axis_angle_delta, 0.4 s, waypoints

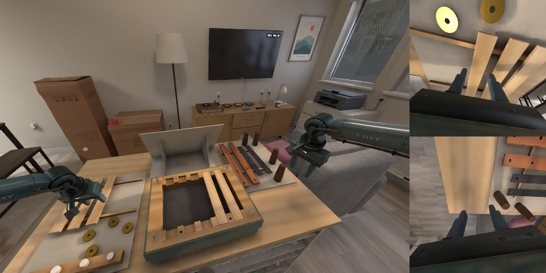R 522 -378 190, 8 -12 -99, 87 50 1, 50. L 462 456 64, 29 7 -95, -23 97 1, 48. Base. Camera 119 1 584, 86 1 -52, 1 -100 0

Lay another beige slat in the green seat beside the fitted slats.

right position: 0.0 0.1 0.0; rotation: -0.05 -0.04 1.00 1.1
left position: -0.2 0.0 -3.1; rotation: 0.16 0.98 -0.11 0.1
base: 0.0 0.0 0.0
